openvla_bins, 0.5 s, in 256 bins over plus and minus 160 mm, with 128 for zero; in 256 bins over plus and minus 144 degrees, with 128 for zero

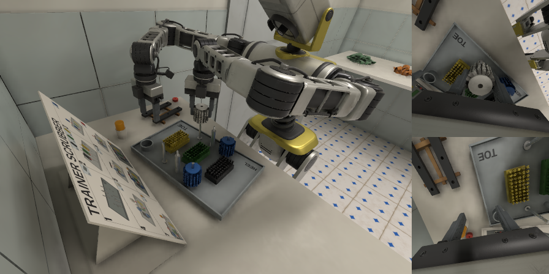R -201 -84 734, -7 79 61, 75 45 -49, 68. L -16 -87 718, -7 78 62, 98 16 -9, 52. Base. Camera 511, 7 -79 -61

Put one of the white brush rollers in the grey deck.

128 128 128 128 128 128 157 125 162 155 128 128 128 98 128 128 128
